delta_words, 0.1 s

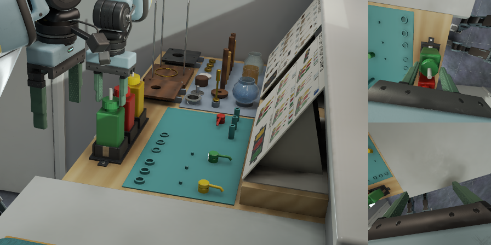R -187 409 894, 0 100 0, -30 0 -95, 110. L -144 564 1305, 0 100 0, -95 0 30, 51. Base. Camera 717, 3 43 90, 100 -6 0

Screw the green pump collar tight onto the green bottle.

R right 0 L right 0 ccw 28 B500500500
